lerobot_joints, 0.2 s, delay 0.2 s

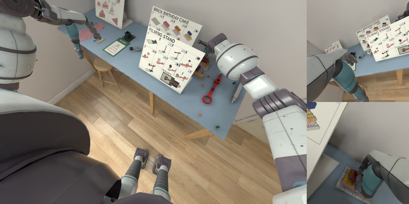R joints 79 26 -66 66 31 -60 62, 937 -156 54, 4 8 -100, 96 -28 2, 0, tips 24 47 128, 29 66 130, 8 54 88. L joints 16 57 30 136 61 -96 24, 487 450 347, 0 0 -100, -100 0 0, 119, tips 21 14 152, 30 -130 154, 6 -130 154. Torso joints 495. Base. Camera 154 20 680, 39 13 -91, 31 -95 0
{"right_j1.pos": 78.8, "right_j2.pos": 25.6, "right_j3.pos": -66.1, "right_j4.pos": 65.6, "right_j5.pos": 30.5, "right_j6.pos": -60.0, "right_j7.pos": 62.2, "right_grip.pos": 0, "right_thumb_x.pos": 23.9, "right_thumb_y.pos": 46.8, "right_thumb_z.pos": 128.3, "right_index_x.pos": 28.6, "right_index_y.pos": 66.1, "right_index_z.pos": 130.0, "right_middle_x.pos": 8.4, "right_middle_y.pos": 53.8, "right_middle_z.pos": 88.3, "left_j1.pos": 16.2, "left_j2.pos": 56.7, "left_j3.pos": 29.9, "left_j4.pos": 135.6, "left_j5.pos": 61.4, "left_j6.pos": -96.2, "left_j7.pos": 24.1, "left_grip.pos": 100, "left_thumb_x.pos": 21.4, "left_thumb_y.pos": 13.5, "left_thumb_z.pos": 151.9, "left_index_x.pos": 29.9, "left_index_y.pos": -129.6, "left_index_z.pos": 153.6, "left_middle_x.pos": 5.8, "left_middle_y.pos": -130.1, "left_middle_z.pos": 154.5, "t1.pos": 495.5, "forward.pos": 0.0, "left.pos": 0.0, "turn_left.pos": 0.0}

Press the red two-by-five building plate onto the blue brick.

{"right_j1.pos": 79.1, "right_j2.pos": 25.6, "right_j3.pos": -65.8, "right_j4.pos": 65.8, "right_j5.pos": 30.8, "right_j6.pos": -61.1, "right_j7.pos": 61.6, "right_grip.pos": 0, "right_thumb_x.pos": 25.2, "right_thumb_y.pos": 51.8, "right_thumb_z.pos": 129.3, "right_index_x.pos": 27.8, "right_index_y.pos": 66.1, "right_index_z.pos": 132.3, "right_middle_x.pos": 8.5, "right_middle_y.pos": 54.1, "right_middle_z.pos": 83.0, "left_j1.pos": 16.8, "left_j2.pos": 57.1, "left_j3.pos": 29.7, "left_j4.pos": 135.5, "left_j5.pos": 61.7, "left_j6.pos": -96.3, "left_j7.pos": 24.4, "left_grip.pos": 100, "left_thumb_x.pos": 21.4, "left_thumb_y.pos": 13.5, "left_thumb_z.pos": 151.9, "left_index_x.pos": 29.9, "left_index_y.pos": -129.6, "left_index_z.pos": 153.6, "left_middle_x.pos": 5.8, "left_middle_y.pos": -130.1, "left_middle_z.pos": 154.5, "t1.pos": 493.8, "forward.pos": 0.2, "left.pos": 0.1, "turn_left.pos": 0.0}
